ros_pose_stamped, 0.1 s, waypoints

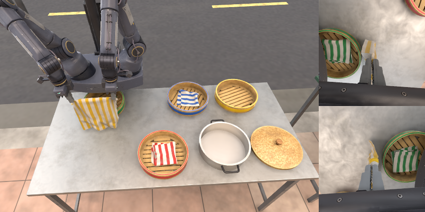R 348 -132 1007, 0 8 -100, -100 0 0, 2. L 346 83 1005, 0 -8 -100, 100 1 0, 2. Base. Camera 1112 280 1796, -65 3 -76, 7 100 -2
right_pose: {position: {x: 0.3479, y: -0.1322, z: 1.0071}, orientation: {x: -0.708, y: 0.706, z: 0.027, w: 0.027}}
right_gripper: {position: 0.0018}
left_pose: {position: {x: 0.3462, y: 0.0826, z: 1.0053}, orientation: {x: 0.704, y: 0.709, z: -0.028, w: 0.030}}
left_gripper: {position: 0.0022}
base: {forward: 0.0000, left: 0.0000, turn_left: 0.000}

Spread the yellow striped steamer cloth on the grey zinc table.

right_pose: {position: {x: 0.3401, y: -0.1351, z: 0.9990}, orientation: {x: -0.704, y: 0.709, z: 0.026, w: 0.025}}
right_gripper: {position: 0.0000}
left_pose: {position: {x: 0.3388, y: 0.0838, z: 0.9973}, orientation: {x: 0.705, y: 0.707, z: -0.029, w: 0.033}}
left_gripper: {position: 0.0000}
base: {forward: -0.0002, left: 0.0001, turn_left: 0.000}
